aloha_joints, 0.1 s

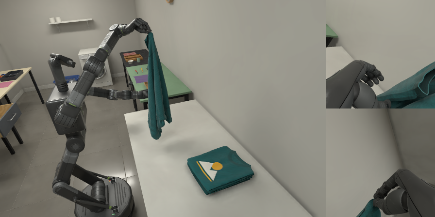R joints 140 -8 -101 40 -142 89 -116, 571 -76 1650, 68 -56 -47, 37 -30 88, 0, tips 16 37 125, 21 50 126, 8 48 125, -11 42 119, -28 49 109. L joints 57 22 -62 107 -9 -70 148, 590 -2 1183, 69 -70 -18, -72 -70 0, 44, tips 15 -17 124, 21 -76 126, 4 -76 125, -12 -77 122, -28 -79 109. Torso joints 385. Base. Camera 317 -1280 1817, 21 84 -50, 96 -28 -7
[1.002, 0.391, -1.089, 1.876, -0.152, -1.214, 2.591, 0.46, 0.015, -0.017, 0.124, 0.021, -0.076, 0.126, 0.004, -0.076, 0.125, -0.012, -0.077, 0.122, -0.028, -0.079, 0.109, 2.440, -0.142, -1.771, 0.700, -2.480, 1.562, -2.022, 0.00, 0.016, 0.037, 0.125, 0.021, 0.050, 0.126, 0.008, 0.048, 0.125, -0.011, 0.042, 0.119, -0.028, 0.049, 0.109, 0.385, 0.000, 0.000, 0.000]

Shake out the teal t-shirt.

[1.008, 0.371, -1.088, 1.837, -0.155, -1.197, 2.590, 0.45, 0.015, -0.017, 0.124, 0.021, -0.076, 0.126, 0.004, -0.076, 0.125, -0.012, -0.077, 0.122, -0.028, -0.080, 0.109, 2.441, -0.142, -1.771, 0.701, -2.480, 1.562, -2.022, 0.00, 0.020, 0.079, 0.102, 0.018, 0.027, 0.114, 0.005, 0.037, 0.119, -0.011, 0.042, 0.119, -0.028, 0.049, 0.109, 0.385, 0.000, 0.000, 0.000]
